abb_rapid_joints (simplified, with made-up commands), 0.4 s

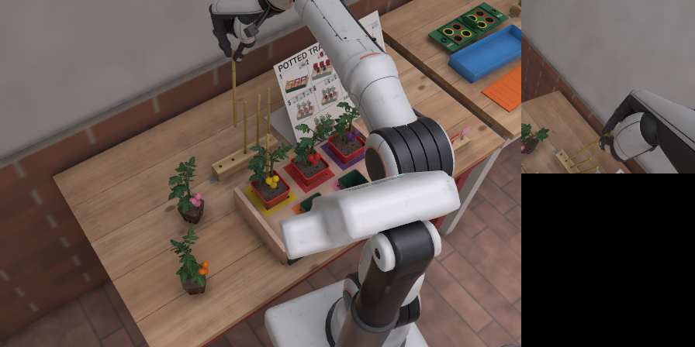R joints 3 4 90 9 61 -57, 662 68 1300, 8 3 -100, 88 48 8, 0, tips 21 54 176, 23 78 178, 9 64 89, -14 61 80, -31 60 72. Torso joints 595. Base. Camera -211 353 2119, 54 -22 -82, -37 -93 0
MoveAbsJ [2.6,3.9,89.6,9.1,60.6,-57.3], v10, fine, tool0;
g_MoveTo 0.0;
Set_thumb [21.0,54.1,176.0];
Set_index [23.4,78.0,177.7];
Set_middle [9.4,64.1,89.0];
Set_ring [-14.3,61.4,79.6];
Set_little [-31.1,59.7,72.4];
Set_torso [595.0];
Set_base [0.0,0.0,0.0];

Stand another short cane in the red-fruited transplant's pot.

MoveAbsJ [8.4,-2.7,88.6,5.3,71.1,-59.9], v300, fine, tool0;
g_MoveTo 0.2;
Set_thumb [22.1,63.3,173.0];
Set_index [24.7,69.2,174.6];
Set_middle [9.3,63.6,89.1];
Set_ring [-14.7,61.1,79.6];
Set_little [-30.3,59.3,72.8];
